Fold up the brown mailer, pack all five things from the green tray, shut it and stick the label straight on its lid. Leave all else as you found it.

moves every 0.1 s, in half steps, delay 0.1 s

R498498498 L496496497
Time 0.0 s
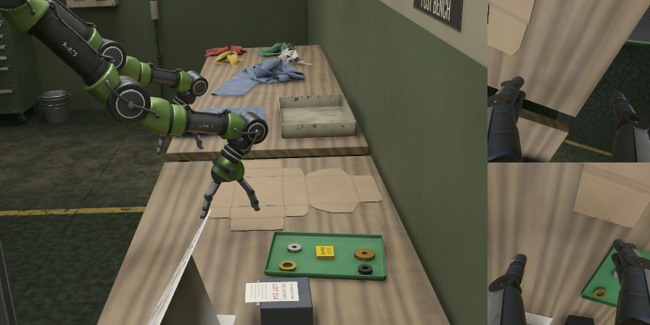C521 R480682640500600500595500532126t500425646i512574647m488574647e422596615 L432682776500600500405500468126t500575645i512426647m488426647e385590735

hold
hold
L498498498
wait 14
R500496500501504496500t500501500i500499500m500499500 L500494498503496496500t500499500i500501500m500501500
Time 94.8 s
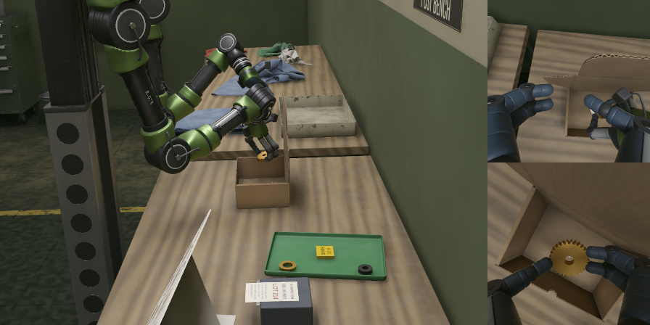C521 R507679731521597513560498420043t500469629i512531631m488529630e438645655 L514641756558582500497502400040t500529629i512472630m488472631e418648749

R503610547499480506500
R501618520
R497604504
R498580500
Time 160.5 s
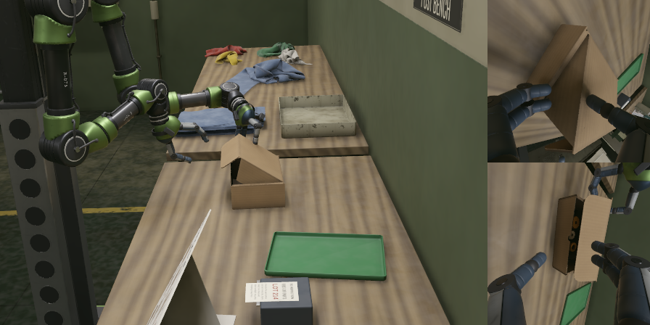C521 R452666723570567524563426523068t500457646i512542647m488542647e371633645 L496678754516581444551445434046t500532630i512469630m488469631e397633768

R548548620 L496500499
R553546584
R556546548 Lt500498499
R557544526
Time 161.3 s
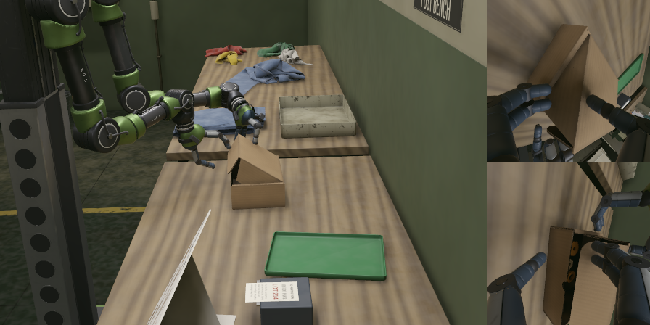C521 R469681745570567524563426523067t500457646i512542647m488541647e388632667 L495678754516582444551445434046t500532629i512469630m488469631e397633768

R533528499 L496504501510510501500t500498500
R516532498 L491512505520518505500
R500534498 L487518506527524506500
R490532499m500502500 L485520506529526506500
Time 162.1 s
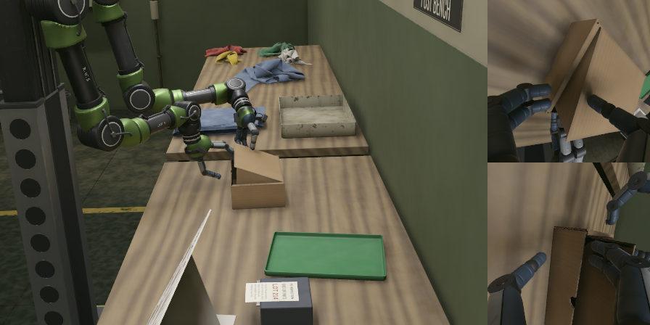C521 R472690745570567524563426523066t500457646i512542647m488538646e390632669 L493682755504591458540460418048t500534630i512469630m488469631e401632768

Rm500508500 Lt500495499
hold
Rm500509500
hold
R483486493500498498500t500508500i500492500m500493501 L492508499504502503500t500494499
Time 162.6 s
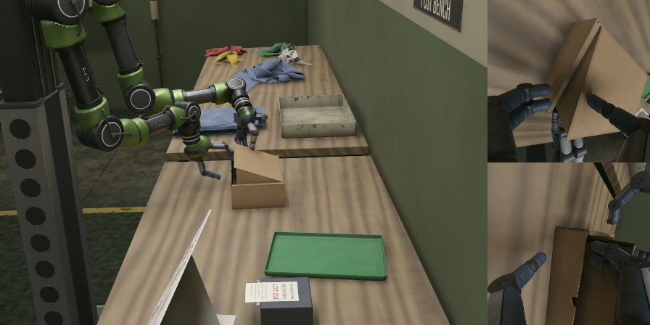C521 R472690745570567524563426523066t500457646i512542647m488539646e390632669 L493682755504591459540461417047t500534630i512469630m488469631e401632768

R449468487500494498500t500512500i500488500m500489501 L484520500509508505500
R421448471t500512500i500488500m500488500 L480530499513512508500
R412432453t500512500i500488500m500488500 L482536499513516508500
R422428440500498500500t500512500i500487500m500489500 L486534500511514506500
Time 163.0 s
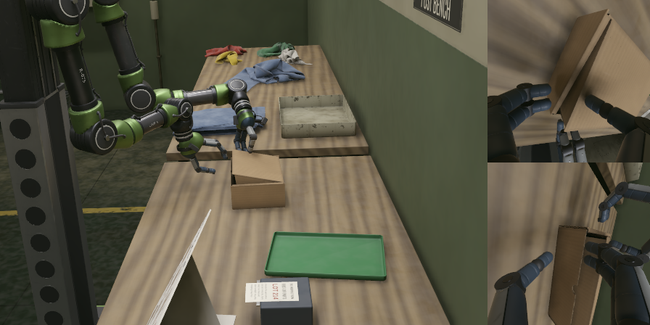C521 R465685743570567526562426524044t500468646i512531647m488528647e386633664 L491685756500593463537465414043t500530629i512469630m488469631e402632768

R439434433t500508500i500489500m500495500 L490528499
R455444431t500506500i500494500m500495500 L494524499504506503500t500500501
R467452431t500503499i500498499m500497499 L496518499
R476458430t500507498i500496498m500493498 L498514500t500501501
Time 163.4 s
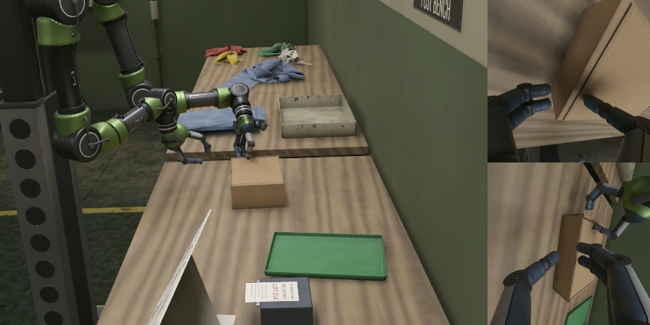C521 R455674732569567527562426525024t500479646i512520647m488520647e378634653 L490690756496594466533469411043t500529629i512469630m488469631e403632768

R482462429t500501500i500499500m500499500 L498508500502500500500t500502501
R488468426 L498498498t500502501
R493476424t500498501 L498482498t500503501
R497480425 L498466498
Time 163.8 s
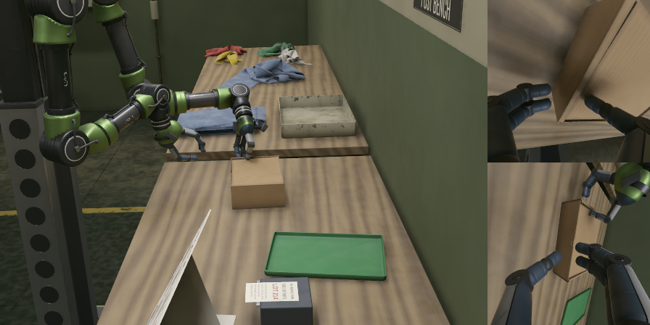C521 R452669720569567527562426525020t500481645i512519647m488518646e371633645 L490690756495594466533470411044t500530629i512469630m488469631e404631769

R496484427 L500452498
R495486439 L498454500
R496490459 L498468500
R497494479 L498482500
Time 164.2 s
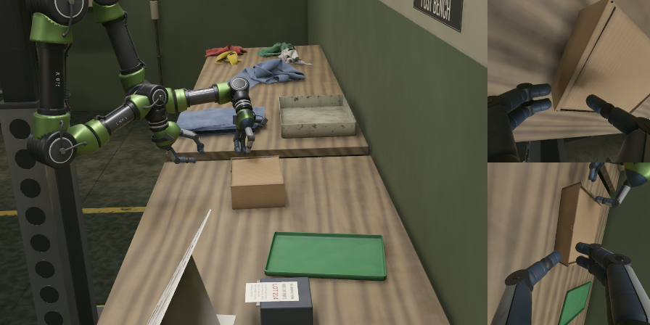C521 R452666709569567527562426525021t500480645i512519647m488518647e364632640 L490683756495594467533470411046t500532630i512469630m488469631e403632768

hold
hold
R498500498
hold
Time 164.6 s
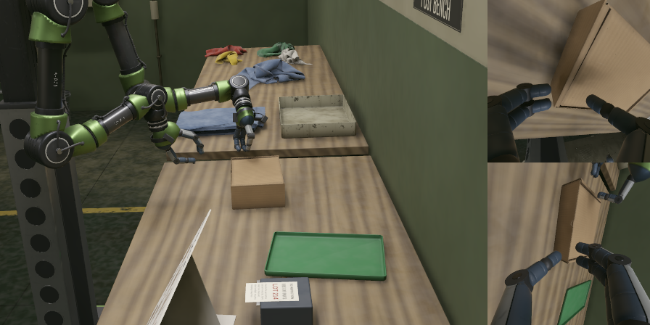C521 R452666708570567526562426525021t500480645i512519647m488518647e363631639 L490682756495594467533470411046t500532630i512469630m488469631e403632768

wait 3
L498498498
hold
hold
R513498449496510499500t500497500i500502500m500503500 L510488487498514488500
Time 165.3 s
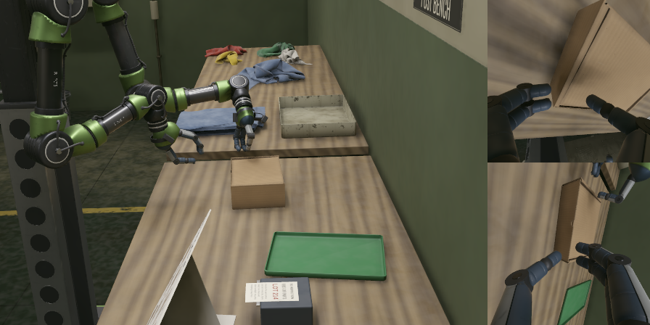C521 R452666707570567526562426525021t500480645i512519647m488518647e363631639 L490682756495594467533470411046t500532630i512469630m488469631e403632768

R531496399490520499500 L521478477497526477500
R543498357486528498500i500502500 L531468468495538467500
R545500343482532497500 L535466465495540465500
R543504338482534495500 L533466464493542463500
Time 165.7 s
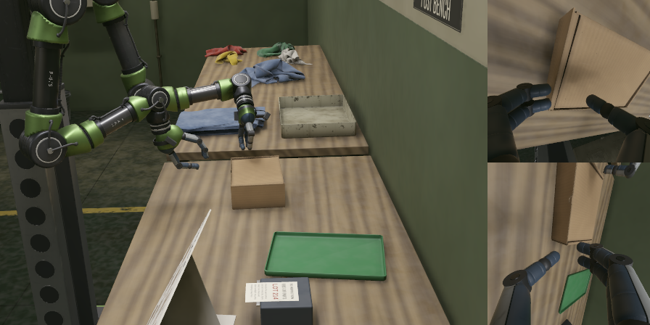C521 R457665692572567516564426522026t500478645i512521647m488521647e359631639 L494679752502594465516466408046t500532630i512469630m488469631e405631768

R543506338480534495500 L533466464495542463500
R543508338481534493500 L535466465493542463500
R541510338479534493500 L535466465495542465500
R542512336479534493500 L535466465493542465500
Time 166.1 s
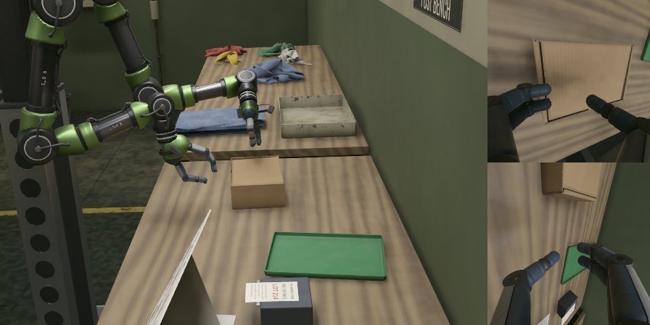C521 R465667666575566496566427517026t500477645i512521647m488521647e353630644 L500674746513591461487462408046t500532630i512469630m488469631e409630768

R540514336481534493500 L533468466495540467500
R538516336481532493500 L521476477495528475500
R536516335481532491500 L512486486498516486500
R534516335481532491500
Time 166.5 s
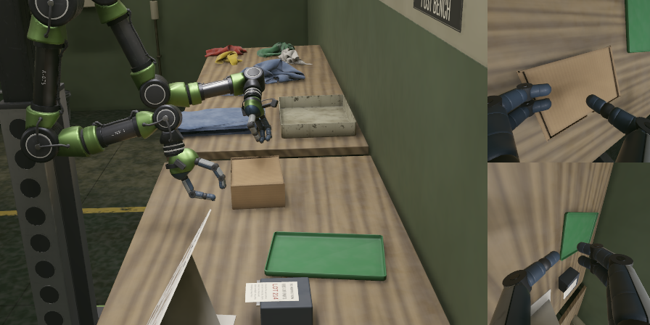C521 R472669639575562476566426513026t500477645i512521647m488521647e355631652 L505669742519587455463464414046t500532630i512469630m488469631e415628768

R534512335483532492500
R534512335485530494500
R532510333487530494500
R532510333487530494500
